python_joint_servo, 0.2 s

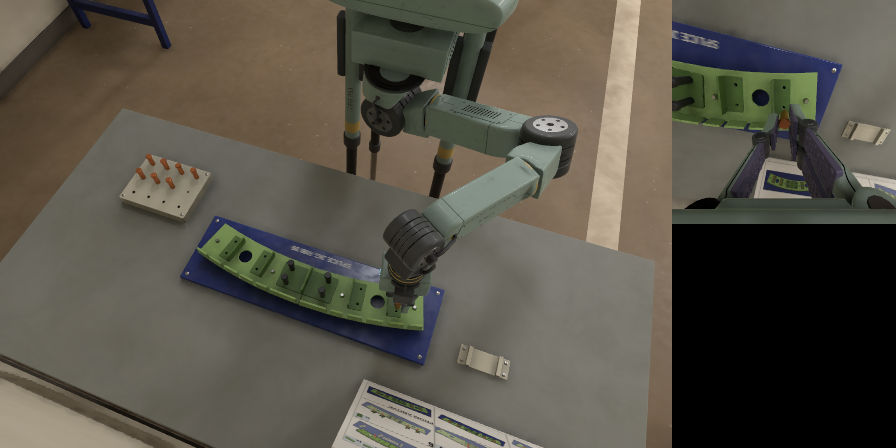R joints -76 107 74 106 69 100 133, 650 152 965, 0 0 -100, -22 98 0, 13. Torso joints 602. Base. Camera 985 176 1823, -45 -20 -87, -36 93 -3
arm.servo_j([-1.328, 1.866, 1.288, 1.850, 1.201, 1.750, 2.323])
arm.gripper.move(0.013)
torso.move(0.602)
base.move(0.000, 0.000, 0.000)

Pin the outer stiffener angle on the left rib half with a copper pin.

arm.servo_j([-1.330, 1.860, 1.294, 1.859, 1.208, 1.744, 2.320])
arm.gripper.move(0.008)
